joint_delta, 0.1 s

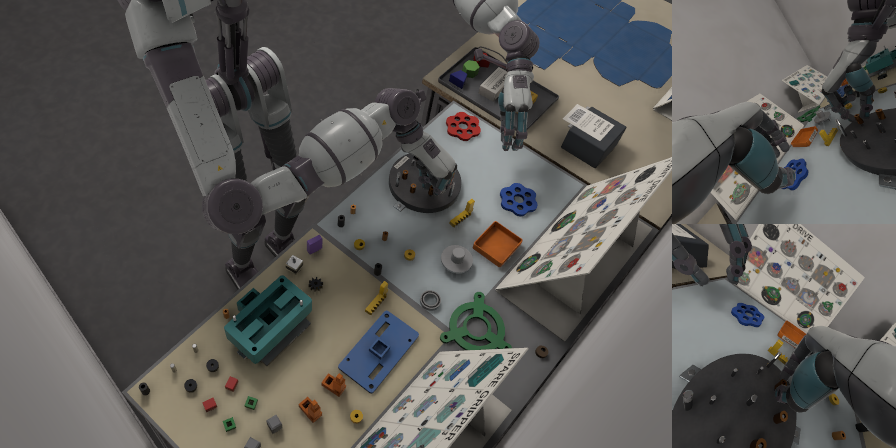R joints 57 15 -82 110 14 -90 76, 526 174 908, 4 0 -100, 99 16 4, 0, tips 21 44 152, 24 73 154, 9 56 78. L joints -4 61 -1 107 106 -34 -53, 570 389 969, 35 -32 -88, -66 58 -48, 30, tips 21 -33 153, 30 -83 155, 6 -83 155. Torso joints 568. Base. Camera 1111 -699 2249, -41 38 -83, 65 76 3

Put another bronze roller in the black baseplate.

R495500497495494507501499t501507498i501493498m500500500 L500500500500500500500501t500501500i500500500m500500500 B500500500
